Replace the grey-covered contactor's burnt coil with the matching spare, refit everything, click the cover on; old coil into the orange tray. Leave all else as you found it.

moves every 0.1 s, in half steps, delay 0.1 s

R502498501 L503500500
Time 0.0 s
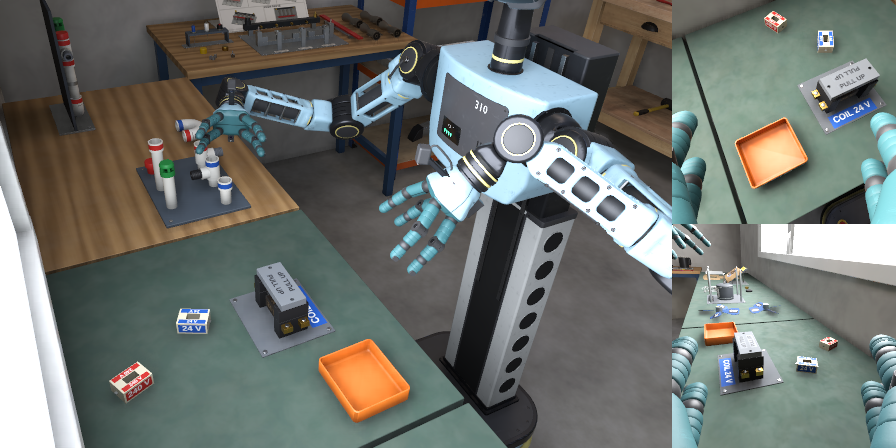C535 R449647532513507401401493486112t519434631i519566631m481566631r481434631e513663606 L529629431432573492495506600112t519566631i519434631m481434631r481566631e630622408

R502494501 L502494501
R502480501e498482499 L502480501e500480500
R502462501e498464499 L503462502e500462500
R502442501e498448499 L504444501e502442501
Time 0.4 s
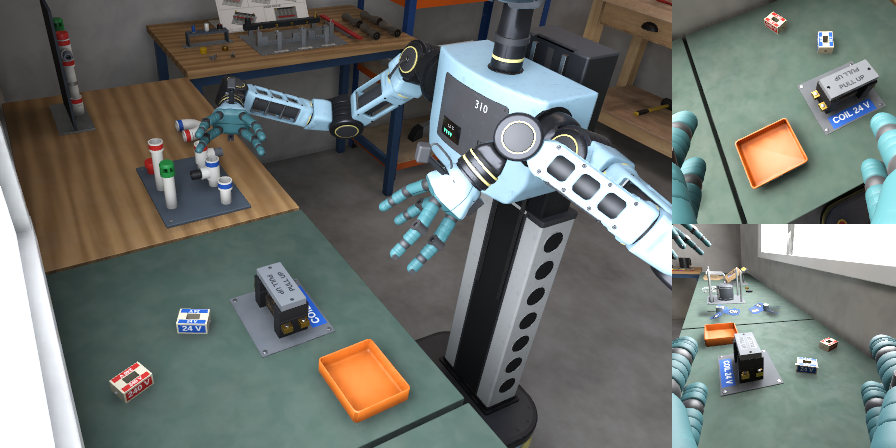C535 R449644532513507401401493486112t519434631i519566631m481566631r481434631e513661606 L529627431432573492495506600112t519566631i519434631m481434631r481566631e630619408

R502432501e497440500 L504434501e504426501
R503434500e497440500 L503434500e504426501
R502438501e498442499 L503436500e503432500
R502442501e498444499 L502442501e500442500
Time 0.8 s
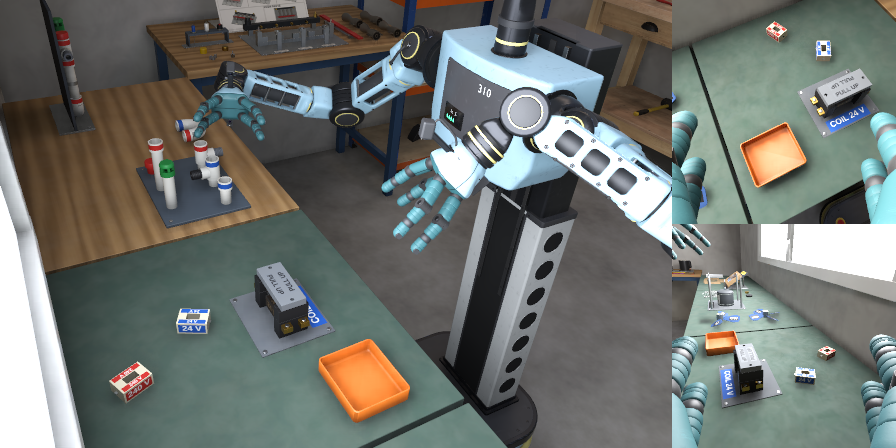C535 R449634532513507401401493486112t519434631i519566631m481566631r481434631e513652606 L529617431432573492495506600112t519566631i519434631m481434631r481566631e630609408

R502450501e501446498 L502450501e497456500
R502464501e504456498 L502466501e494476501
Le496492499
hold
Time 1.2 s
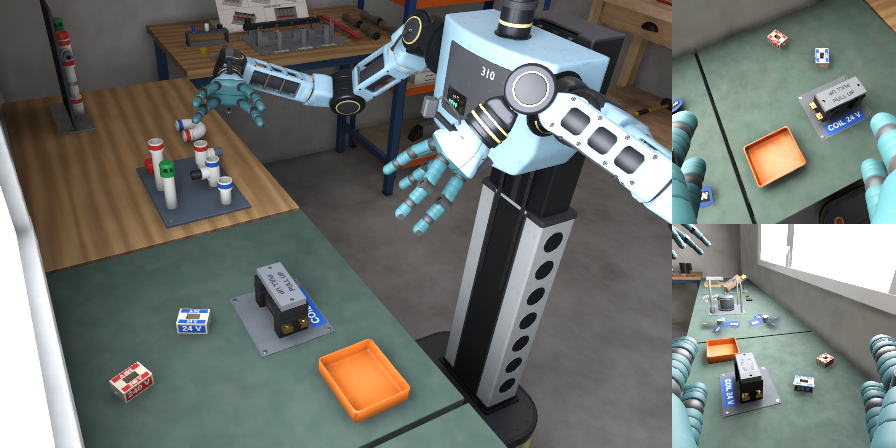C535 R449628532513507401401493486112t519434631i519566631m481566631r481434631e513645606 L529611431432573492495506600112t519566631i519434631m481434631r481566631e630603408

hold
hold
B501501502
R504498501 L504498501 B508508509
B518519522
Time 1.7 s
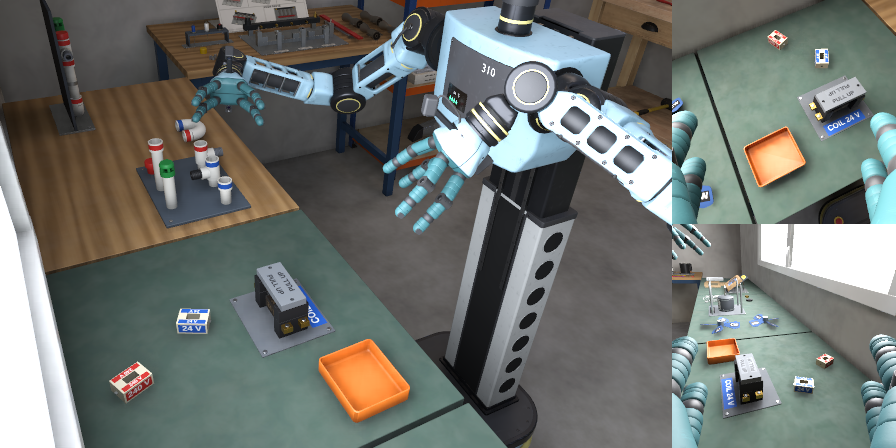C535 R449628531514507401401493486112t519434631i519566631m481566631r481434631e512645604 L529611431432573491494506600112t519566631i519434631m481434631r481566631e630604407

B528530536
B535538546
B539542550
B539542549
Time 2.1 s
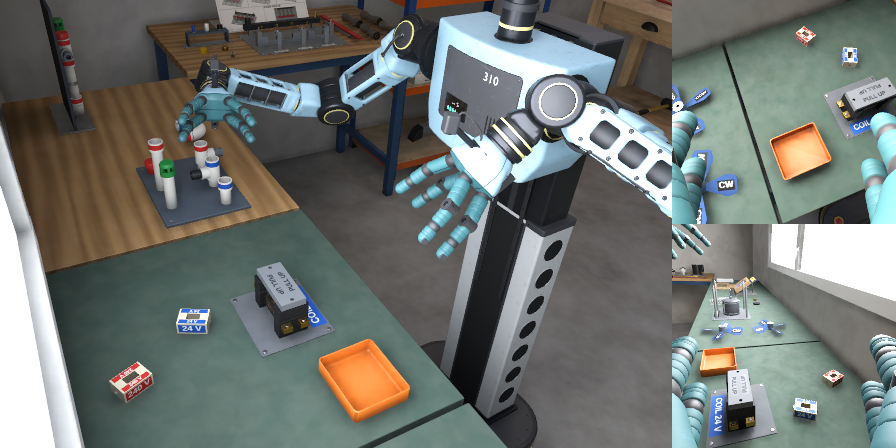C535 R446628498524507403403493475112t519434631i519566631m481566631r481434631e499645574 L536611406434573484484506598112t519566631i519434631m481434631r481566631e640604393

B534537544
B526529534
B516517521
hold
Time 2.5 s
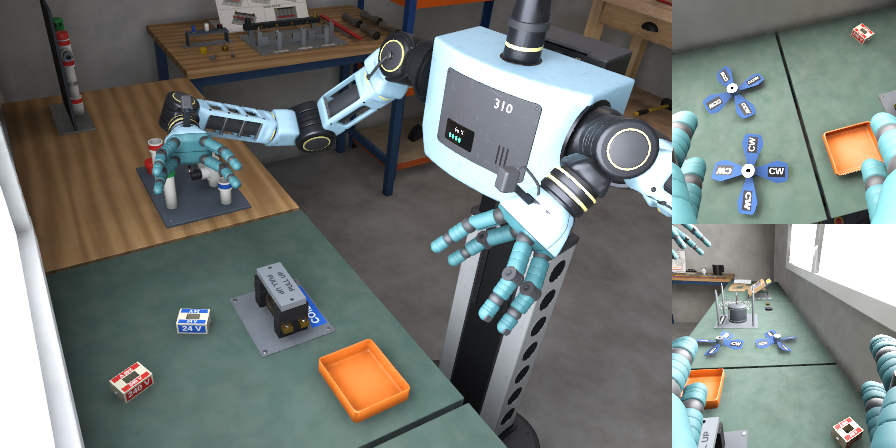C535 R446628460535507407407493464112t519434631i519566631m481566631r481434631e492645548 L547611380436573477472506596112t519566631i519434631m481434631r481566631e650604382

hold
hold
hold
hold
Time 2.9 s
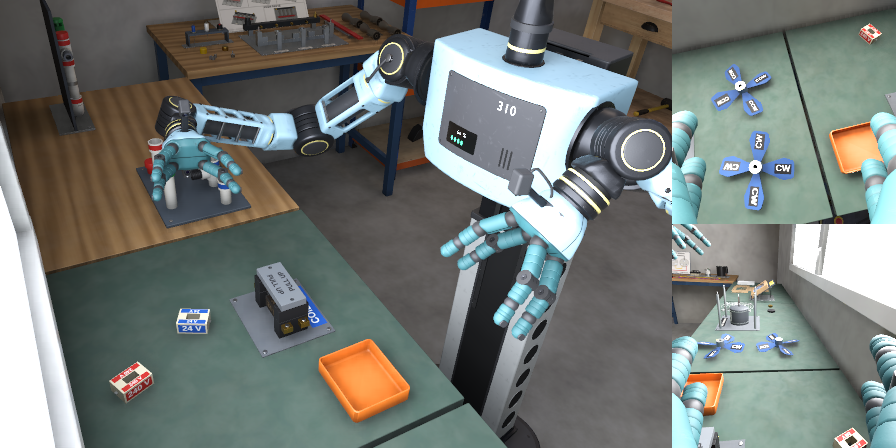C535 R446628462536507407407493464112t519434631i519566631m481566631r481434631e491645547 L547610382436573476472507596112t519566631i519434631m481434631r481566631e650604382

hold
hold
hold
hold
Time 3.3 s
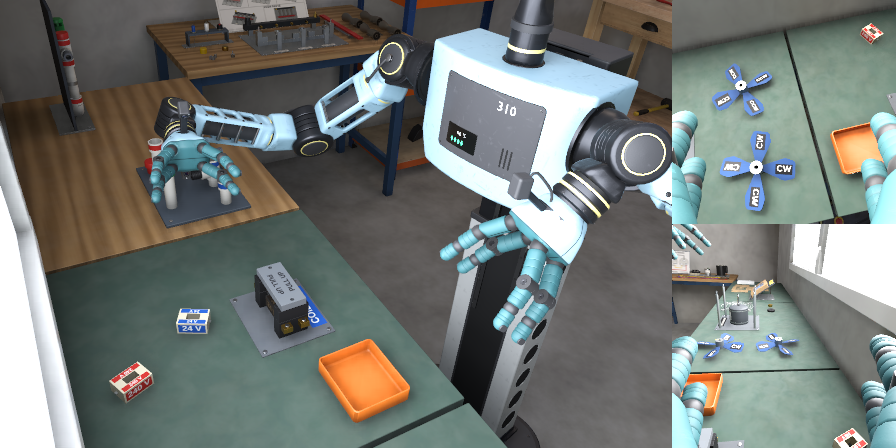C535 R446628460536507407407493464112t519434631i519566631m481566631r481434631e491645547 L547611380436573477472506596112t519566631i519434631m481434631r481566631e650604382

hold
hold
hold
hold
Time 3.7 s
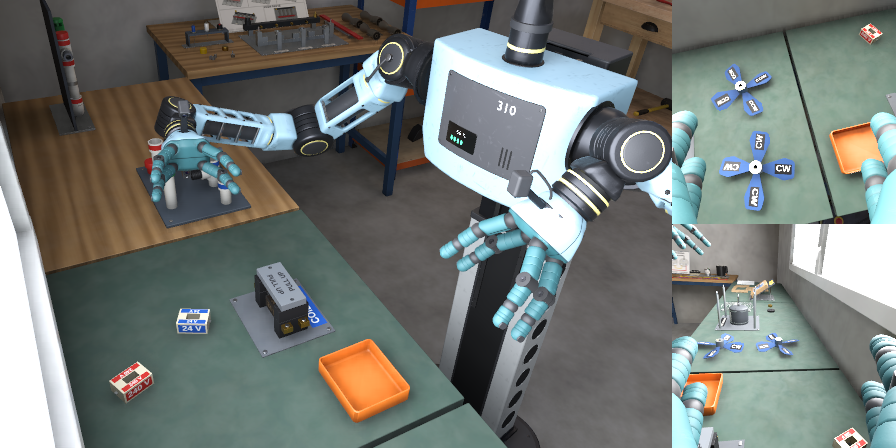C535 R446628460536507407407493464112t519434631i519566631m481566631r481434631e491645547 L547611380436573476472506596112t519566631i519434631m481434631r481566631e650604382

hold
R517514502505500503500t500509500i500491500m500491500r500509500 L492510506503506500500t500490500i500510500m500510500r500490500
R533530502514500507500t500512500i500488500m500488500r500512500 L482524510508516501500t500488500i500512500m500512500r500488500
R550546500526498509500t500511500i500489500m500489500r500511500 L464540517514526501500t500489500i500512500m500512500r500488500
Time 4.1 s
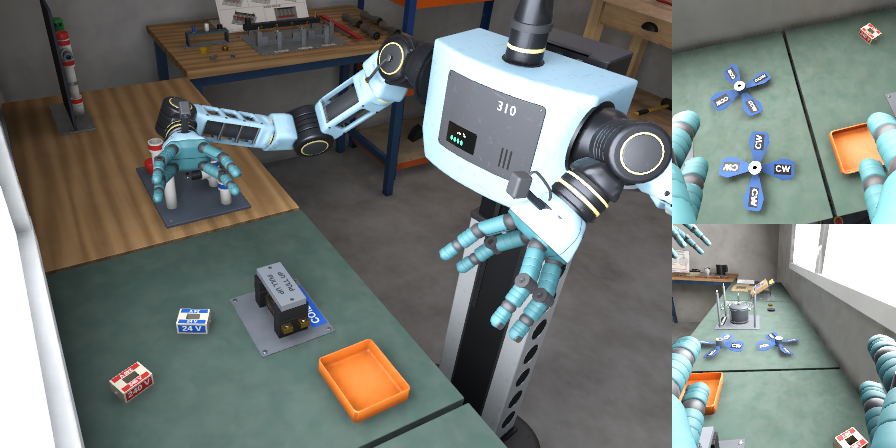C535 R448630460535510407407492464102t519442632i519559632m481559632r481441632e492645548 L546612381436574479474505597101t519558631i519441632m481441632r481559632e650604382

R558552501536498515500t500511499i500490499m500490499r500510499 L453550521518536500500t500489500i500511500m500511500r500489500
R560550500543498517500t500511500i500489500m500489500r500511500 L441556529520544502500t500489500i500511500m500511500r500489500
R558546501545498520500t500511500i500489500m500489500r500511500 L433558535518548503500t500489500i500511500m500511500r500489500
R554540499548498520500t500503500i500495500m500495500r500505500 L429560543518550506500t500489500i500511500m500511500r500489500
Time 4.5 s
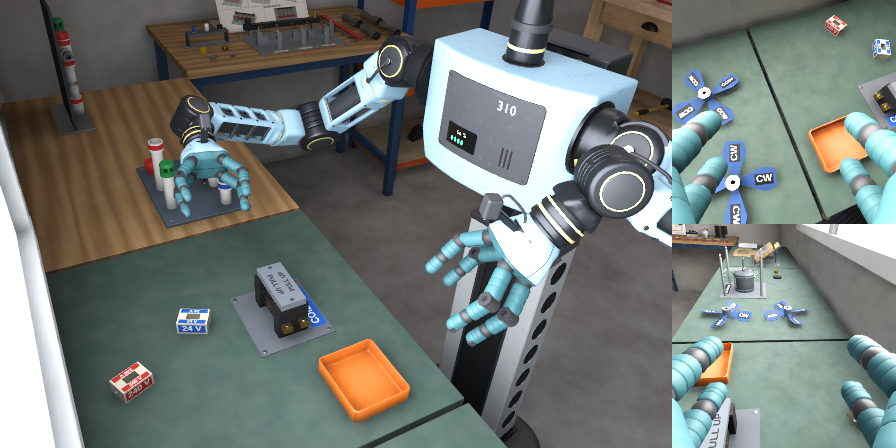C535 R456638460534531411408492462076t519455631i519547631m481547631r481453631e494644555 L538620385433574500495495600076t519545631i519453631m481453631r481547631e643612380

R550538500548498520500t500514499i500479499m500479499r500521499 L429562549516552507500t500489500i500511500m500511500r500489500
R547536500549498522500t500502500i500497500m500497500r500503500 L430564553515552508500t500489500i500511500m500511500r500489500
R544536500548498520500t500515498i500479497m500479497r500521497 L430568556512552508500t500488500i500511500m500511500r500489500
R541538500548498520500t500496500i500505500m500505500r500495500 L429570562509552511500t500495500i500512500m500512500r500488500
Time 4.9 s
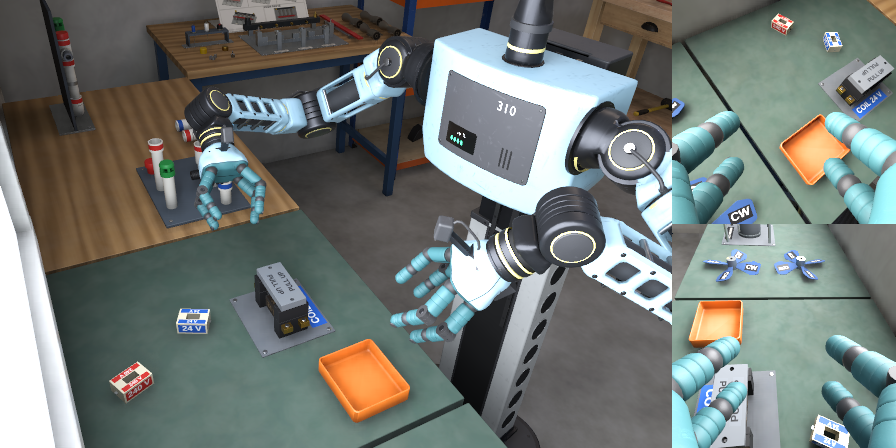C535 R464645460530556423409492459056t519463631i519535631m481535631r481465631e492639560 L526630393434571525522487597050t519532631i519465632m481465632r481535632e632624379

R541540500549498519500 L429572567507552512500t500494500i500505500m500505500r500495500
R538540499549498519500 L431576573506552513500i500506500m500506500r500494500
R538540499548498520500 L433578576504550515500t500492498i500509498m500509498r500491498
R536542499548498520500 L435582578503550516500t500498499i500502499m500502499r500498499
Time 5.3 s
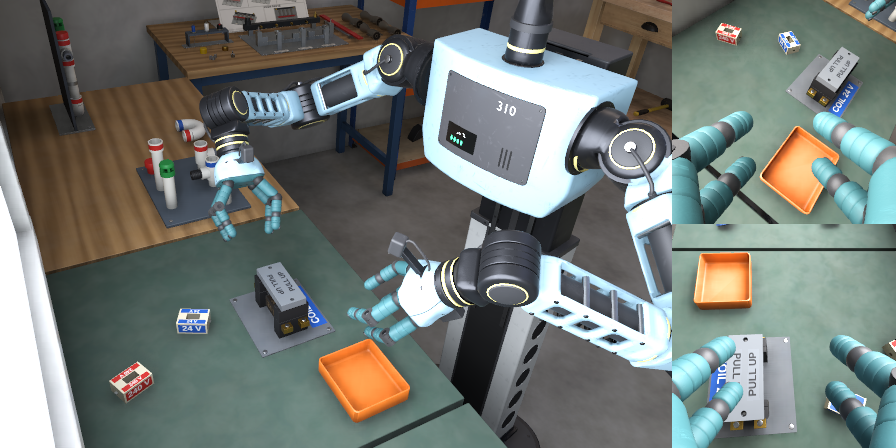C535 R469652460524577440410494456064t519459631i519540631m481540631r481460631e487634558 L515642404440566545549486586036t519525631i519474631m481474631r481526631e620633382

R536542499548498520500 L436584582501550517500i500501500m500501500r500499500
R534544497548498520500 L438588585501550517500t500502501
R534544497549498522500 L441590588498550517500
R534546497549498522500 L446590589497550518500
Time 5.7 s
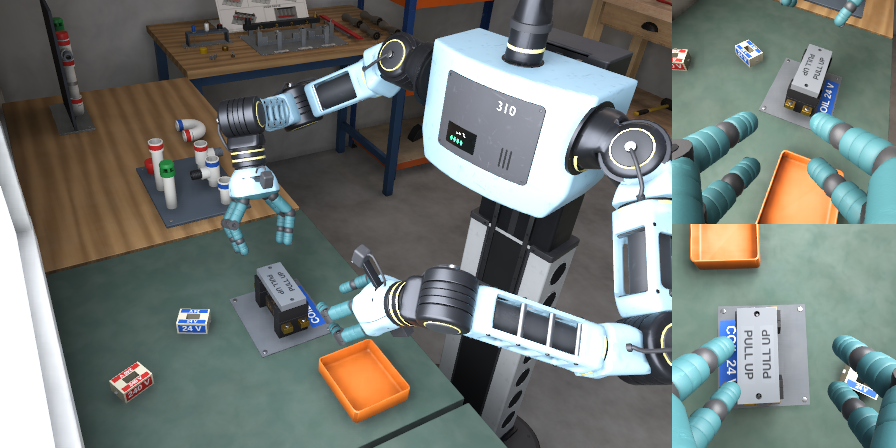C535 R474659460516591462411496454065t519459631i519540631m481540631r481460631e484634551 L505655416449560561571490570035t519525631i519475631m481475631r481525631e608641387

R534546497548498520500 L451588585496548517500
R533546496548498520500 L461574572496540517500
R531544497545498520500e487502428 L471558556496530514500
R526536497538498518500e487494438 L483536535496518508500
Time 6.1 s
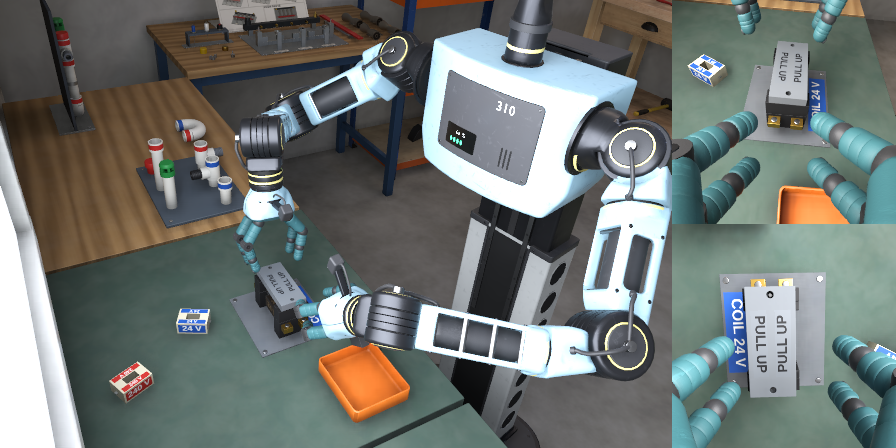C535 R479667460506599486412499453065t519459631i519540631m481540631r481460631e482635540 L498667428459557571586498551035t519525631i519475631m481475631r481525631e597645394

R522528498530498514500e487490453
Re492492468
R508508501
hold
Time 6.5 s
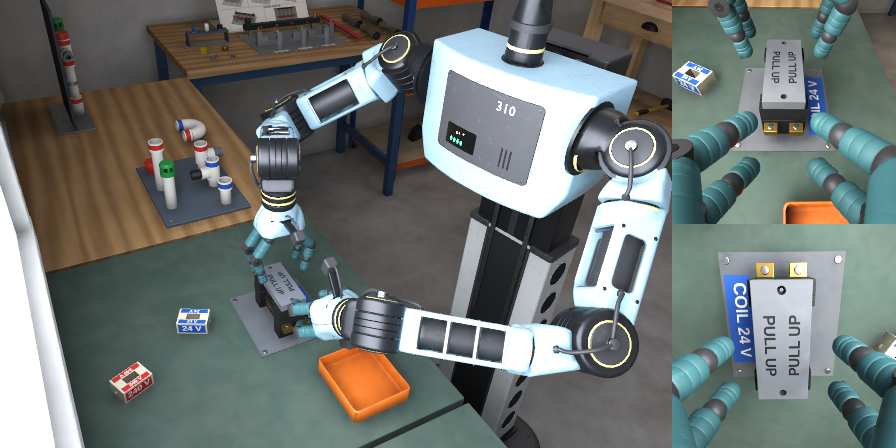C535 R481670460500600499412500452065t519459631i519540631m481540631r481460631e480634535 L497669431461557572588500548035t519525631i519475631m481475631r481525631e595645395

hold
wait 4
R504498502 L504498502
hold
hold
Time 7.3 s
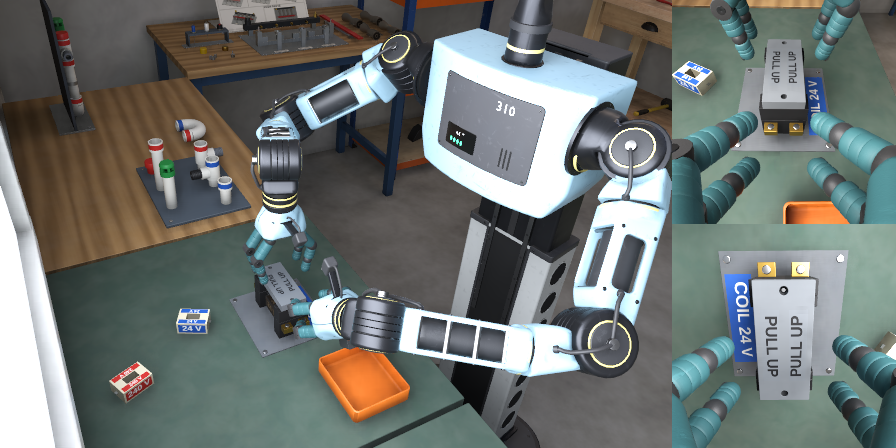C535 R481670460500600500412500452065t519459631i519540631m481540631r481460631e480634534 L497669431461558572588500548035t519525631i519475631m481475631r481525631e595645395

hold
hold
R503512500t500503500i500496500m500496500r500504500e497492500
R502526499t500510499i500486498m500486498r500514498e494488502
R502540499t500504500i500494500m500494500r500506500e495492504
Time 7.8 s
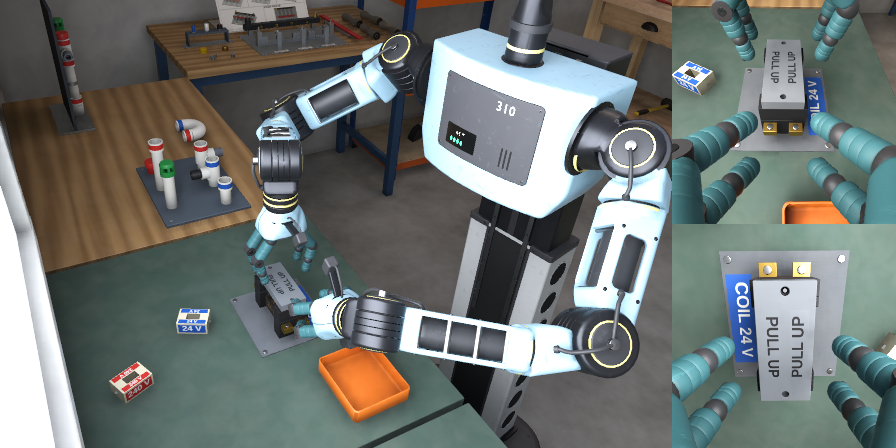C535 R481672460500600500412500452058t519462631i519537631m481537631r481463631e480633535 L497669431461558572588500548035t519525631i519475631m481475631r481525631e595645395

R501548502t500499500i500501500m500501500r500499500
R501546502
R501540502500500500500t500498500
R501528502
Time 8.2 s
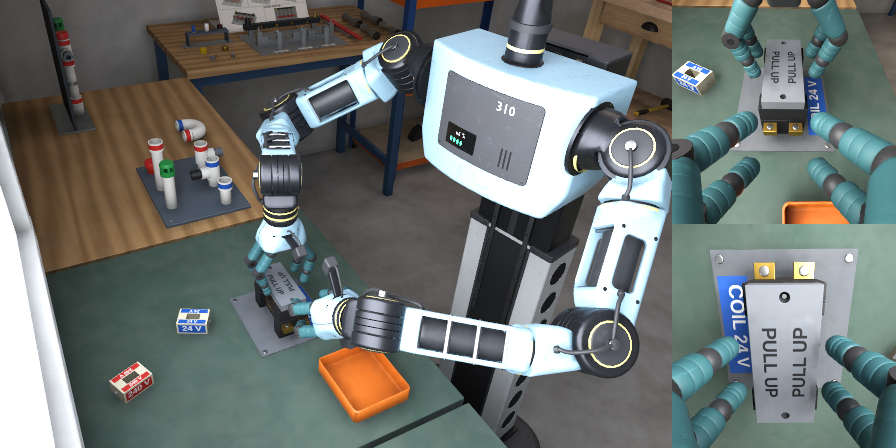C535 R481679460500600500412500452059t519462631i519537631m481537631r481463631e480634536 L497669431461558572588500548035t519525631i519475631m481475631r481525631e595645395

hold
hold
hold
hold
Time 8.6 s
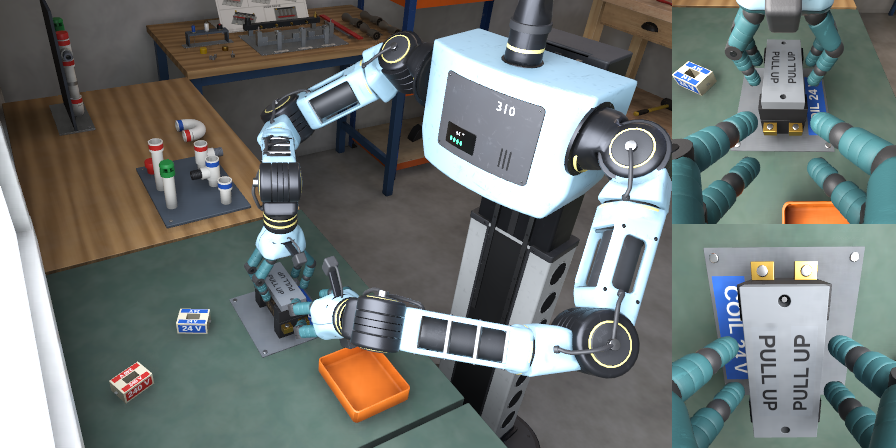C535 R481681460500600500412500452059t519462631i519537631m481537631r481463631e480634536 L497669431461558572588500548035t519525631i519475631m481475631r481525631e595645395

Rt500506500i500494500m500494500r500506500
Rt500503500i500495500m500495500r500505500
Rt500513498i500479496m500479496r500521496
Rt500505500i500495500m500495500r500505500
Rt500505501i500501500m500501500r500499500
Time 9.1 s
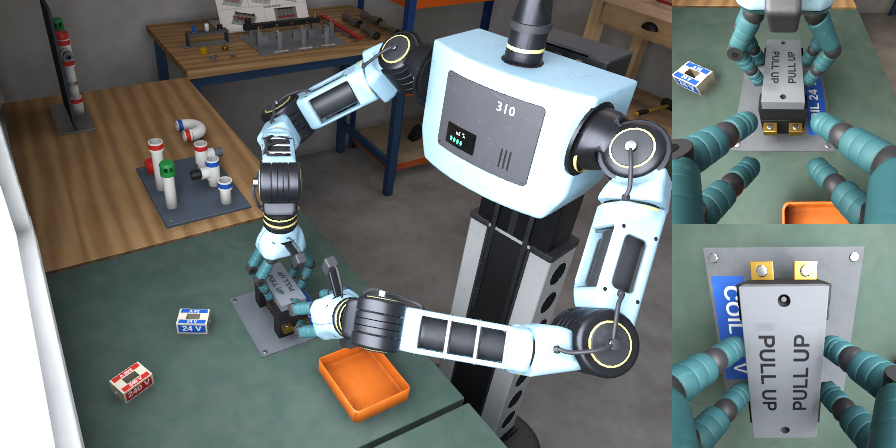C535 R481681460500600500412500452046t519469630i519531631m481531631r481469631e480634536 L497669431461558572588500548035t519525631i519475631m481475631r481525631e595645395

Rt500510498i500483496m500483496r500517496
Rt500522494i500465487m500465487r500535487
Rt500530488i500452476m500452476r500546477
R503496500t500528489i500455478m500455478r500543479
R503486500t500526490i500458480m500458480r500541480
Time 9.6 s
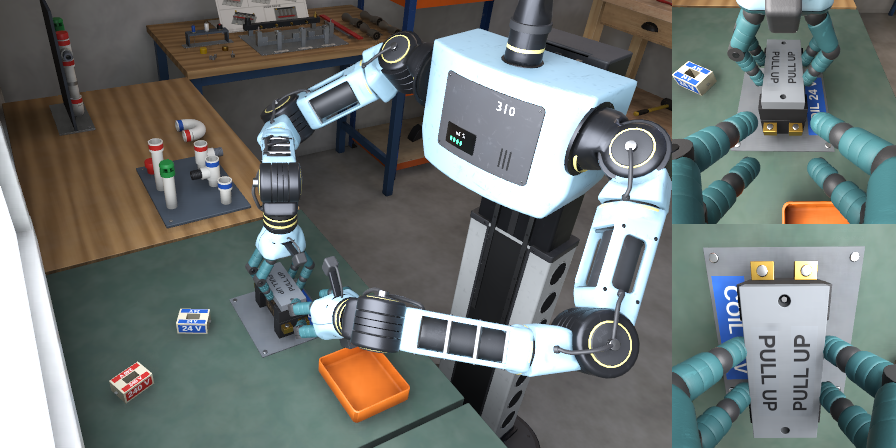C535 R481681460500600500412500452043t519471630i519530631m481530631r481471631e480634536 L497669431461558572588500548035t519525631i519475631m481475631r481525631e595645395

R503472500t500524491i500460482m500460482r500539482
R501452502t500523492i500461483m500461483r500538483
R501440507i500462484m500462484r500537484
R492450522t500523493
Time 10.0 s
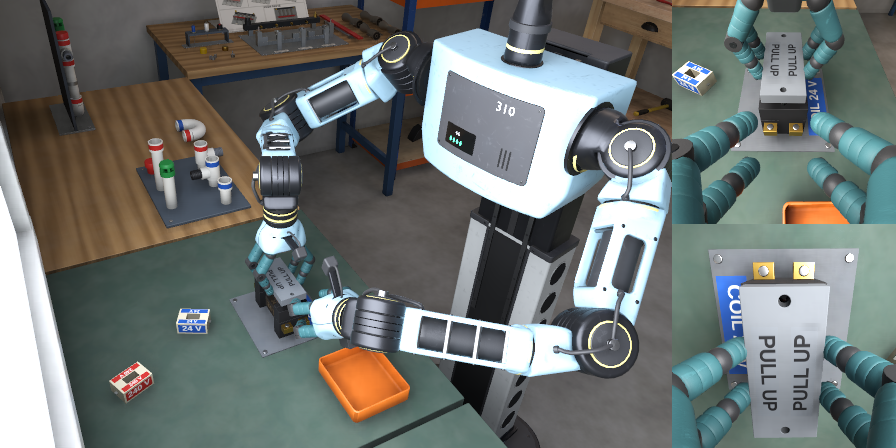C535 R481676460500600500412500452043t519471630i519530631m481530631r481471631e479633536 L497669431461558572588500548035t519525631i519475631m481475631r481525631e595645395

R479464541 L501500502
R462484570 L494500515
R450498596 L484502534
R441508617 L471506558
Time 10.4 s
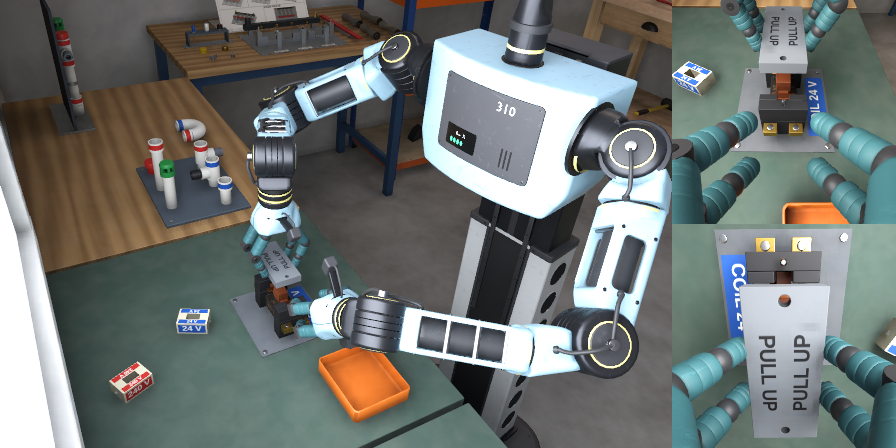C535 R477672468500600499412500452043t519471630i519530631m481530631r481471631e479629544 L497669432461557572588500548035t519525631i519475631m481475631r481525631e595646395

R436516623 L460508580e454510538
R436532623 L450510596
R440552615 L445510606
R450572599 L446510604
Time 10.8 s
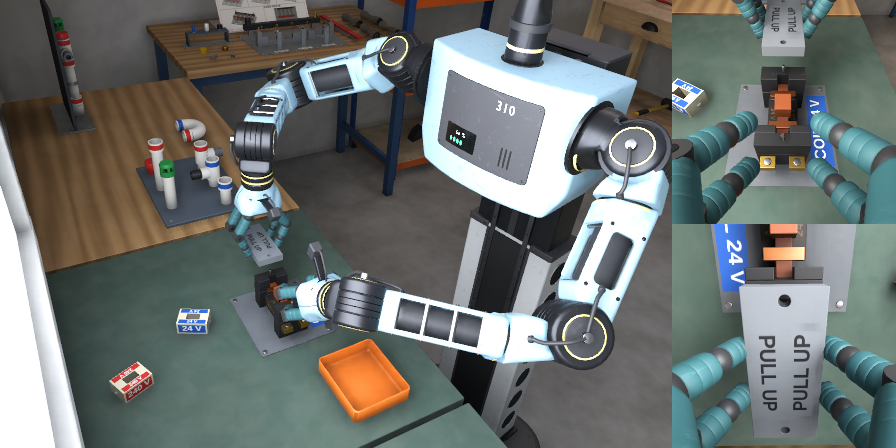C535 R467676487500600499412500452043t519471630i519530631m481530631r481471631e482621562 L489671445461558572588500548035t519525631i519475631m481475631r481525631e587647401

R460584577 L448510598
R475588552 L458506581
R487586529 L470506561
R496576514501500502500 L482502538
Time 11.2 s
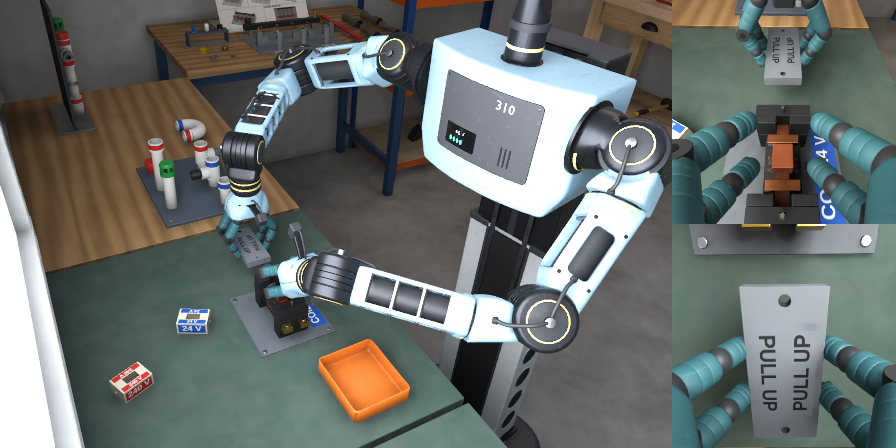C535 R461690497501600500412500452043t519471630i519530631m481530631r481471631e485619568 L482673459461558572588500548035t519525631i519475631m481475631r481525631e579647408

R501564504
R503542503 L498498507
hold
hold
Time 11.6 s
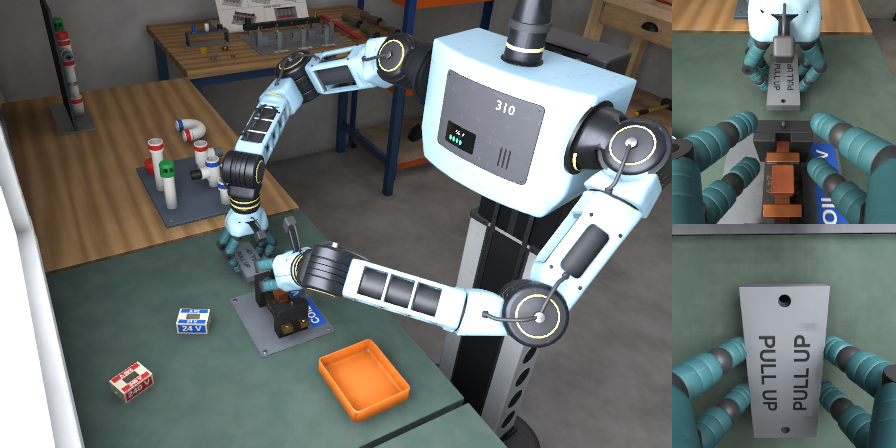C535 R461698497500600500412500452043t519471630i519530631m481530631r481471631e485622567 L480673461461558572588500548035t519525631i519475631m481475631r481525631e578647409

hold
hold
hold
Rt500512498i500479495m500479495r500520495 L503514500t500497499i500504499m500504499r500496499
Rt500501500i500501500m500501500r500501500 L504528499t500493498i500511497m500511497r500489497
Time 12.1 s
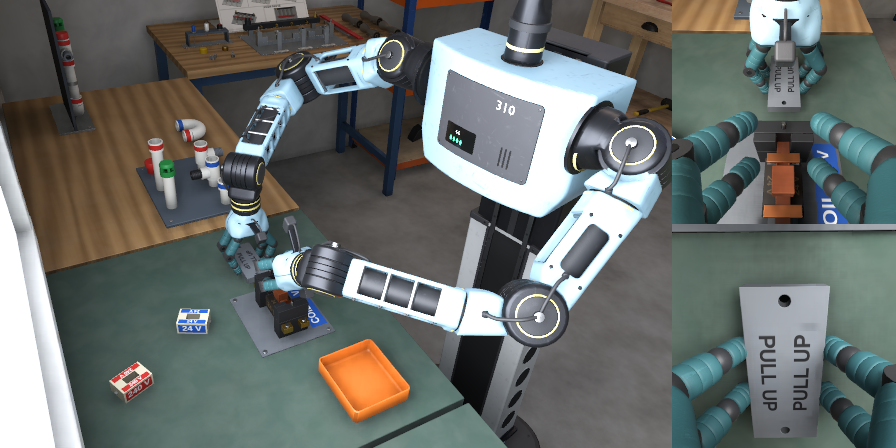C535 R461698497500600500412500452043t519471630i519530631m481530631r481471631e485622567 L480673461461558572588500548034t519525631i519475631m481475631r481525631e578647409

Rt500498500i500502500m500502500r500498500 L504538499t500497499i500505499m500505499r500495499
R503494500t500496500i500504500m500504500r500496500 L504540499t500493498i500510497m500510497r500490497
R503476500t500493500i500506500m500506500r500493500 L503538500t500502501i500496501m500496501r500504501
R503456500t500493500i500506500m500506500r500492500 L503532500t500503501
